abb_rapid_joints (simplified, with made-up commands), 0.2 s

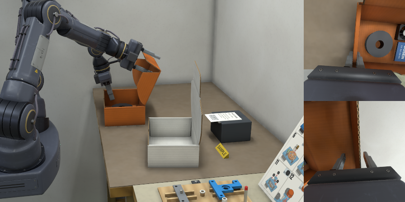R joints -69 56 -24 77 -68 46 10, 552 184 1069, 90 -5 -43, 43 -2 90, 57. L joints 35 11 15 120 -28 31 -6, 399 348 895, 26 -2 -96, -7 -100 0, 9. Torso joints 476. Base. Camera 248 -1378 1459, 18 93 -32, 98 -19 0
T_ROB_R: MoveAbsJ [-69.3,56.4,-23.9,76.7,-68.4,46.4,9.6], v10, fine, tool0;
T_ROB_R: g_MoveTo 56.5;
T_ROB_L: MoveAbsJ [35.3,11.1,15.0,119.7,-28.5,31.1,-5.7], v10, fine, tool0;
T_ROB_L: g_MoveTo 9.2;
Set_torso [476.4];
Set_base [0.0,0.0,0.0];

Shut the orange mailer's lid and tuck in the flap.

T_ROB_R: MoveAbsJ [-66.1,51.0,-15.4,71.8,-55.9,55.4,-6.0], v200, fine, tool0;
T_ROB_R: g_MoveTo 96.5;
T_ROB_L: MoveAbsJ [35.3,11.2,15.1,119.5,-28.3,31.7,-5.7], v10, fine, tool0;
T_ROB_L: g_MoveTo 35.3;
